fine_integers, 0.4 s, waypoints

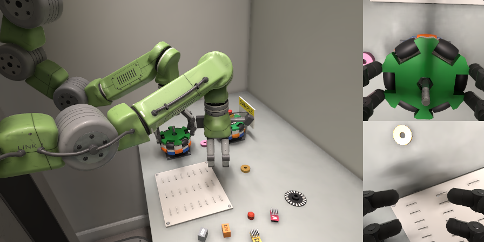R 474 -56 76, 0 0 -100, -34 -94 0, 48, tips 18 -32 131, 18 32 131, -18 32 131, -18 -32 131. L 385 112 77, 0 0 -100, -100 0 0, 97, tips 18 58 148, 18 -54 147, -18 -54 147, -18 58 146. Base. Camera 293 -544 513, 15 85 -51, 97 -24 -10
47429,-5582,7581,30933,-5462,60,4803,1832,-3201,13136,1842,3202,13090,-1842,3233,13070,-1842,-3233,13094,38523,11219,7667,22250,-22171,63,9652,1836,5827,14773,1842,-5425,14689,-1842,-5436,14680,-1842,5758,14635,0,0,0

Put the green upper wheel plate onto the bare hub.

47469,-5565,7571,30927,-5462,52,4784,1832,-3208,13134,1842,3196,13162,-1842,3276,13087,-1842,-3192,13110,38469,11249,7287,22142,-22273,58,8180,1840,5203,14852,1842,-3914,14741,-1842,-3919,14745,-1842,3956,14739,-11,4,1
